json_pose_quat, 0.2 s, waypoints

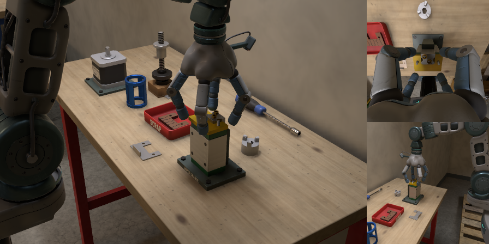R 592 25 960, 0 0 -100, -70 -72 0, 81, tips 0 -50 158, 50 0 157, 0 50 157, -50 0 157. Camera 147 -634 1396, 44 75 -50, 86 -51 -1
{"arm": {"position": [0.592, 0.025, 0.960], "rotation": [0.000, 0.926, -0.377, 0.001], "gripper": 0.081, "thumb": [0.000, -0.050, 0.158], "index": [0.050, 0.000, 0.157], "middle": [0.000, 0.050, 0.157], "ring": [-0.050, 0.000, 0.157]}}

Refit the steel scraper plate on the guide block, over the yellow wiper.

{"arm": {"position": [0.592, 0.025, 0.963]}}
